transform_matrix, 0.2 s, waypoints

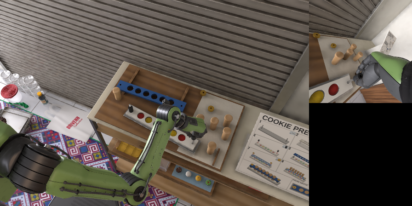R 513 -453 125, -8 -7 -99, 57 -82 1, 14, tips 15 31 124, 24 58 126, 6 61 126, -10 43 55. Base. Camera 4 -578 1210, 45 27 -85, 45 -89 -4
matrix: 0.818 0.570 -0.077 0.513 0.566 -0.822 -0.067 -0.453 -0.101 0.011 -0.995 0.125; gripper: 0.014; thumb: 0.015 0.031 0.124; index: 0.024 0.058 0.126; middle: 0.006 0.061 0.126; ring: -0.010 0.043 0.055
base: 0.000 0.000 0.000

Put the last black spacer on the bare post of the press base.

matrix: 0.817 0.571 -0.078 0.513 0.567 -0.821 -0.067 -0.453 -0.102 0.011 -0.995 0.121; gripper: 0.000; thumb: 0.016 0.040 0.122; index: 0.023 0.055 0.124; middle: 0.006 0.057 0.124; ring: -0.010 0.043 0.056
